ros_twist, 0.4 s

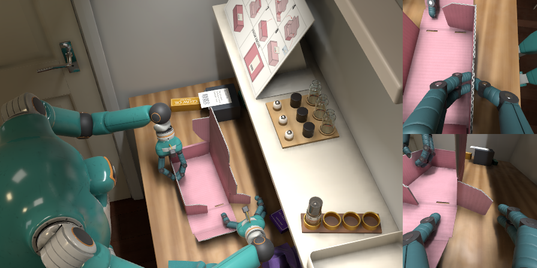R 544 -111 26, 16 87 -47, 98 -9 17, 105, tips 0 -63 145, 12 59 147, -12 59 147. L 396 95 41, -5 -50 -87, -99 13 -1, 0, tips 0 11 144, 12 -3 146, -12 -3 144. Base. Camera 140 -930 1595, 21 58 -79, 91 -40 -6

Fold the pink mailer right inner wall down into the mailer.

right_twist: {linear: {x: 0.008, y: 0.064, z: 0.007}, angular: {x: 0.04, y: 0.13, z: 0.28}}
right_gripper: {position: 0.065}
right_thumb: {thumb_x: 0.000, thumb_y: 0.059, thumb_z: -0.001}
right_index: {index_x: 0.000, index_y: -0.043, index_z: 0.002}
right_middle: {middle_x: 0.000, middle_y: -0.045, middle_z: 0.003}
left_twist: {linear: {x: -0.001, y: 0.002, z: -0.030}, angular: {x: 0.00, y: 0.00, z: 0.00}}
left_gripper: {position: 0.000}
left_thumb: {thumb_x: 0.000, thumb_y: 0.000, thumb_z: 0.000}
left_index: {index_x: 0.000, index_y: 0.000, index_z: 0.000}
left_middle: {middle_x: 0.000, middle_y: 0.000, middle_z: 0.000}
cmd_vel: {linear: {x: 0.000, y: 0.000}, angular: {z: 0.000}}
